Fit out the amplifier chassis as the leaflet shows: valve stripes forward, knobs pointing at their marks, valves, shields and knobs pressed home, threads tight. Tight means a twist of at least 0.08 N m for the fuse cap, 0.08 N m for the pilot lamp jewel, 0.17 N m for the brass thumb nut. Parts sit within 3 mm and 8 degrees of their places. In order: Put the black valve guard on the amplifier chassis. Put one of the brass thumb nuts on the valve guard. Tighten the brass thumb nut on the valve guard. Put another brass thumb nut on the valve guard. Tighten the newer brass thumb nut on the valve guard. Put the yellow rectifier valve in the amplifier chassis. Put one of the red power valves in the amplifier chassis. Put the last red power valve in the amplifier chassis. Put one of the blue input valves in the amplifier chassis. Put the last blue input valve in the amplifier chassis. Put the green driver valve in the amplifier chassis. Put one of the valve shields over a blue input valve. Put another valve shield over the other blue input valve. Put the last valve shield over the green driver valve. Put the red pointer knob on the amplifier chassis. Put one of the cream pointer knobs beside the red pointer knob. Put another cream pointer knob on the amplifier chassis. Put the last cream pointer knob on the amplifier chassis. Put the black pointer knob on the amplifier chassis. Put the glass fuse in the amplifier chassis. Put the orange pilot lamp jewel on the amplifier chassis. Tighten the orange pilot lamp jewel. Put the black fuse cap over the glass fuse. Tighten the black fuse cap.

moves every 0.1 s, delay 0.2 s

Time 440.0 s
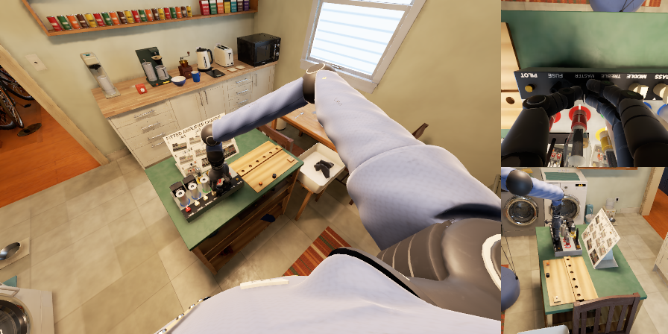C549 R461696383498600502421500439005t500485675i515513677m485512677e561559388 E483549

R502507499
R502504499
R502502499
R501500499e488501500
Re488501500
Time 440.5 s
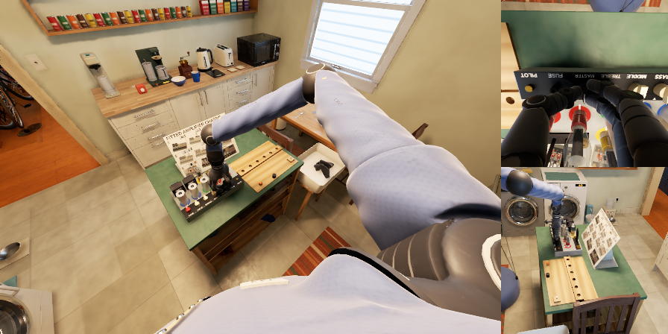C549 R461695383498600501421500439005t500485675i515513677m485512677e561559388 E483549

R501500499
hold
hold
Rt500511496i500491497m500491497
Rt500501500i500499500m500499500
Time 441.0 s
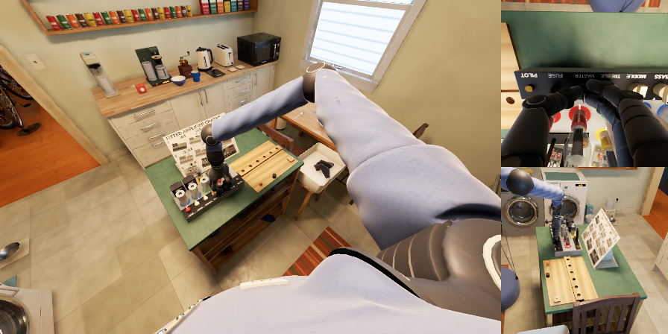C549 R461695382498600501420500439005t500485675i515513677m485512677e561558387 E483549

Rt500499500i500501500m500502500
Rt500498500i500503500m500503500
Rt500497499i500503499m500504499
Rt500494500i500507500m500507500
Rt500492500
Rt500495501
